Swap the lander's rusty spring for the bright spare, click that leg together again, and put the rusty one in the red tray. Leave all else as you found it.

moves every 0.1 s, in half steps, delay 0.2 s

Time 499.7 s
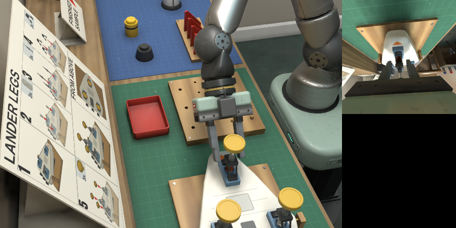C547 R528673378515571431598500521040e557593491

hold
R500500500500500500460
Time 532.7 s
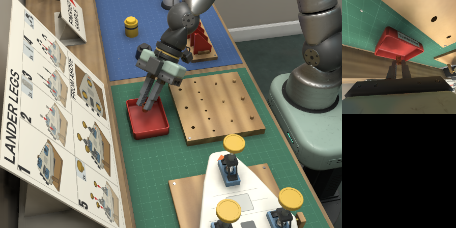C547 R482687429459574447579500438013e565594506

R501508502
R500518500
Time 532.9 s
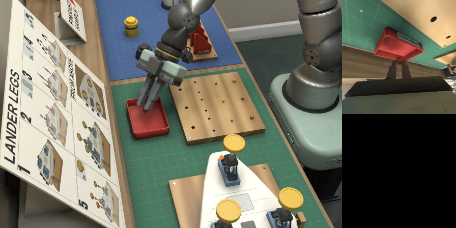C547 R482687429459574447579500438013e566594506

R500528500
R500534500
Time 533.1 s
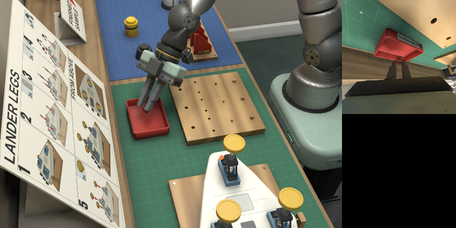C547 R482689429459574447579500439013e564594507

R500528500
R500516500
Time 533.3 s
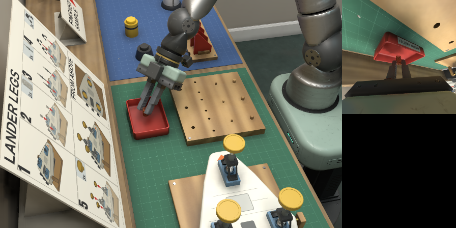C547 R482693429459574447579500438013e562596507

R501508502
hold
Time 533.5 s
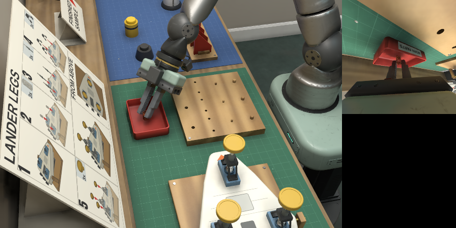C547 R482695429459574447579500439013e561596507

hold
hold
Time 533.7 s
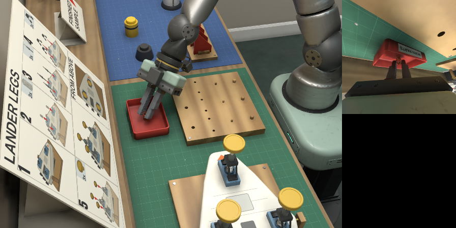C547 R482696429459574447579500438013e560597507

R500500500500500500527
hold
hold
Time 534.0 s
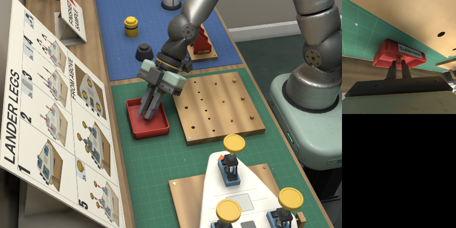C547 R482696429459574447579500438014e560597507

hold
R501494502
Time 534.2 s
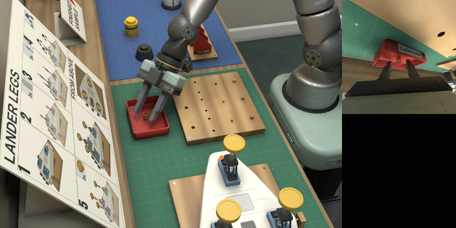C547 R482696429459574447579500438040e560597507

R504482507
R512462516
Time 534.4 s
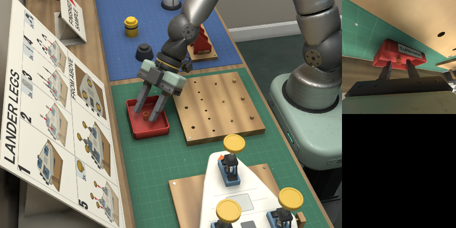C547 R482695430459575447579500439040e561596507

R519440523
R523422528
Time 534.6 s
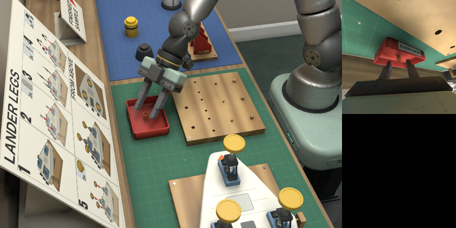C547 R483691431459574447579500438040e565595508

R522414531
R521412529
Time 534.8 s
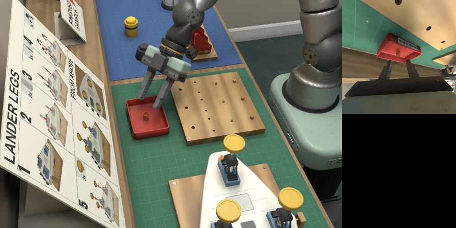C547 R486683434459575448579500438040e573592510

R522414527
R517430520
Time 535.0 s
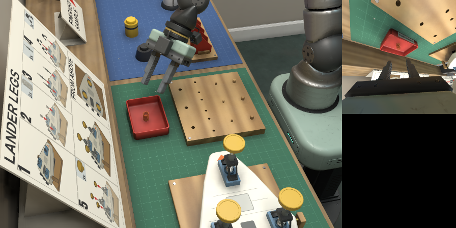C547 R488673438459575448579500438040e582590511

R511454514
R504476507
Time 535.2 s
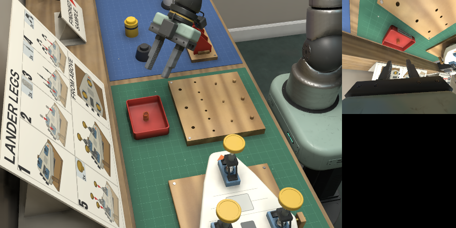C547 R490664440459575448579500438040e589589512

R502490503
hold
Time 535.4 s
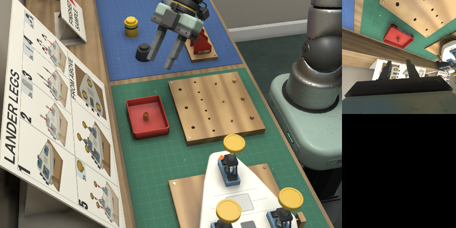C547 R491662441459575448579500438040e591589512

hold
hold
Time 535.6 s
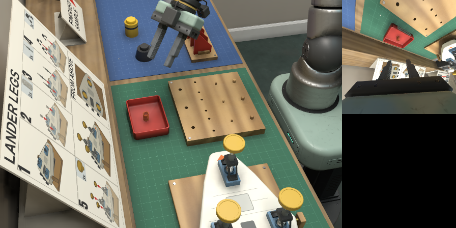C547 R491661441459575447579500438040e591589513

hold
hold
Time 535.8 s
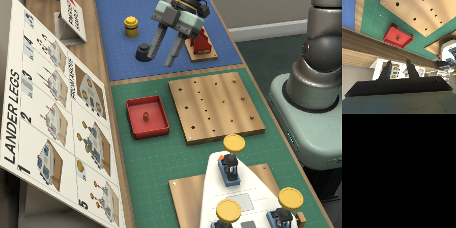C547 R491661441459575447579500438040e591589513

hold
hold
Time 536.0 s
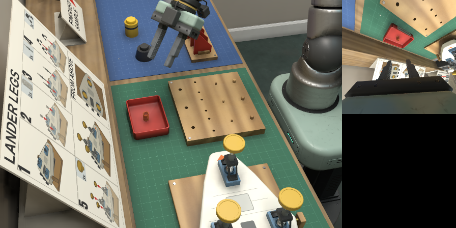C547 R491661441459575447579500438040e591589513

hold
hold
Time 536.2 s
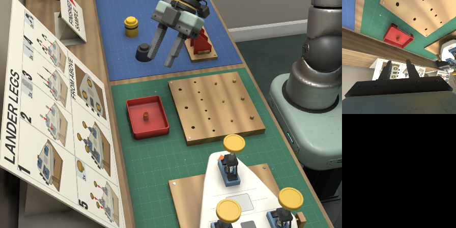C547 R491661441459574447579500438040e591589513

done
